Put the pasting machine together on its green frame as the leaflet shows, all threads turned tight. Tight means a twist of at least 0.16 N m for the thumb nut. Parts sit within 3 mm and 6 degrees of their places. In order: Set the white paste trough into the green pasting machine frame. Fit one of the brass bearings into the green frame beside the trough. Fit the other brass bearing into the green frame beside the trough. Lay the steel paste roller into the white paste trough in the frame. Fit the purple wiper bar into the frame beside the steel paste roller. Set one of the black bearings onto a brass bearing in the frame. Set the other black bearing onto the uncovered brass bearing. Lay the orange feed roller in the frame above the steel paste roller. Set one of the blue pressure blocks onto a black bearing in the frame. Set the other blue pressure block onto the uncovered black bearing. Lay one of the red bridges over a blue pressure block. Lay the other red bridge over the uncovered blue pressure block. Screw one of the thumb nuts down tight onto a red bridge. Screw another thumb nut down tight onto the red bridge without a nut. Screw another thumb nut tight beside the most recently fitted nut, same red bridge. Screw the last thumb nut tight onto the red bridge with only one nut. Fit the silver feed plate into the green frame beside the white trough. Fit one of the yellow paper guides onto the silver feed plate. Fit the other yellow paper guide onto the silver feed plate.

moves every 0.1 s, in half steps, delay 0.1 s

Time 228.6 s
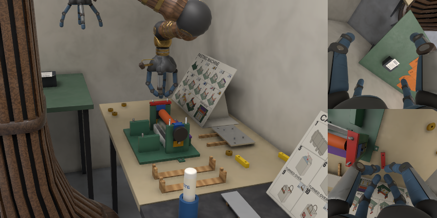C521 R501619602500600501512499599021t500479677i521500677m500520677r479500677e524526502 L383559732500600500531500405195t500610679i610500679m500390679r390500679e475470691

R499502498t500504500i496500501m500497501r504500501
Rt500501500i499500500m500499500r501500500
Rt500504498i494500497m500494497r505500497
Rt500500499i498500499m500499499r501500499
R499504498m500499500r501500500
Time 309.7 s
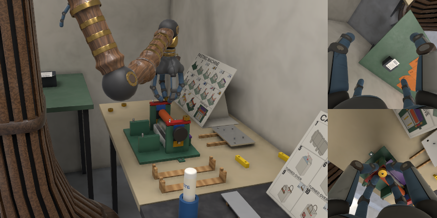C521 R507616580501600499537499407036t500472679i528500679m500528679r472500679e469575487 L383559732500600500531500405195t500610679i610500679m500390679r390500679e476470691

R497498497501394502500
R499496498501396502500e584436471
R499498498501396502500
R500498497501396502500e578428482
R499498496500396503500
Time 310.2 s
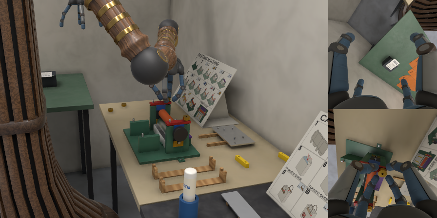C521 R507616580501600500600499493036t500472679i528500679m500528679r472500679e492558477 L383560732500600500531500405195t500610679i610500679m500390679r390500679e475470691

R499498496498396501500
R499498498501396502500e565426498
R499498498501396502500
R500498497500396500500
R499498498501396502500
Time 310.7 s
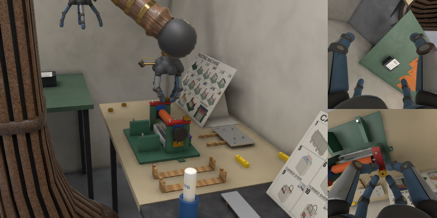C521 R507616580501600500559500581036t500472679i528500679m500528679r472500679e511538476 L383560732500600500531500405195t500610679i610500679m500390679r390500679e475470691

R499498498500396503500e549428516
R500500497498396501500
R500498497500398500500e541428522
R499498498501398502500
R497498497500396500500
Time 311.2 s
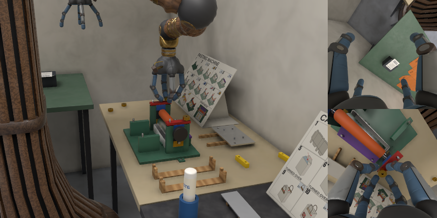C521 R508616580501600500473500596036t500472679i528500679m500528679r472500679e524518481 L383560732500600500531500405195t500610679i610500679m500390679r390500679e475470691

R497498497500396500500
R500498497500396500500e529432533
R500498497500396500500
R497498497498398501500
R497498497498398501500
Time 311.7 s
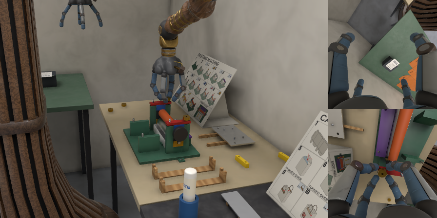C521 R508616580501600500404501527036t500472679i528500679m500528679r472500679e532500489 L383560732500600500531500405195t500610679i610500679m500390679r390500679e475470691

R500498497500396500500i499500500m500498500r501500500e515444538
R499498498501398502500t500504500i495500500m500494500r505500500
R497498497500400500500i495500500
R499498496500400500500t500504501i494500500m500494500r506500500e507450544
R499498498500402500500t500504501i494500500m500494500r506500500
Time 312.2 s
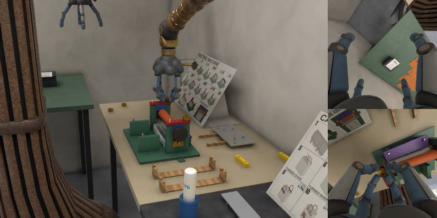C521 R507616580501600500431500427028t500476679i524500679m500523679r476500679e536485499 L383560732500600500531500405195t500610679i610500679m500390679r390500679e475470691

R499498498500426500500t500505500i494500500m500494500r506500500
R499498496500466500500t500506499i498500499m501499499r501500499e500498506
R500498497501510502500t500504498i494499497m501494497r506500497e496536471
R500500497501554502500t500507496i488499494m501488494r512501494
R499500496500578500500t500510494i482499490m500482490r516500491
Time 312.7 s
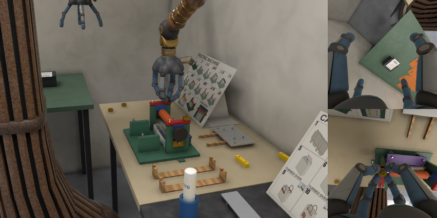C521 R507616580500600500458500409022t500479680i521500680m500521680r479500679e536481503 L383560732500600500531500405195t500610679i610500679m500390679r390500679e475470691

R497498497500590500500i482501490m500482490r517500491
R499498498500598500500i483501491
R499498498500600500500i484502491m500484491r516500491
R499498496500602497500
R499498496500604497500
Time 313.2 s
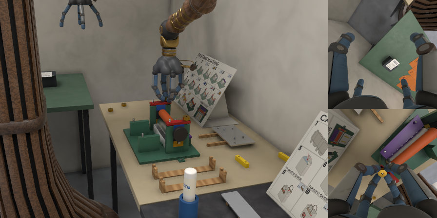C521 R507616580499600500405499468021t500479679i520500679m500520679r480500679e533496492 L383560732500600500531500405195t500610679i610500679m500390679r390500679e475470691

R499498496500604500500e479558470
R499498496500604500500
R497498497500604500500
R497498497500604500500
R497496497500604500500e467562478
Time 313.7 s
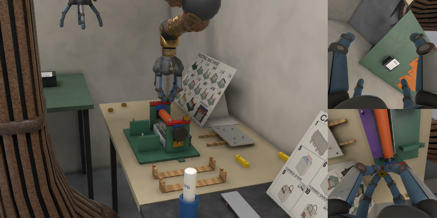C521 R507616580500600500429500571021t500480679i520500679m499520679r480500679e526513482 L383560732500600500531500405195t500610679i610500679m500390679r390500679e475470691

R497498497499604498500
R497498497499604498500
R497496497502604499500
R497496497502602499500e458560492
R497498497500594500500e472538498
